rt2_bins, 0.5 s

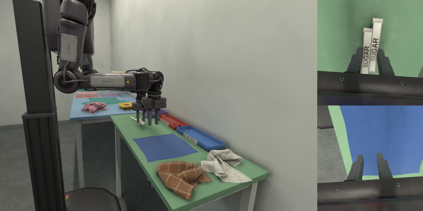R 371 -249 123, 0 0 -100, 100 -1 0, 25. L 412 42 42, 0 0 -100, -100 0 0, 27. Base. Camera 61 -931 365, 43 88 -21, 90 -43 3

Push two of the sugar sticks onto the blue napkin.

0 128 127 128 128 128 128 197 128 127 128 128 128 128 198 128 52 128
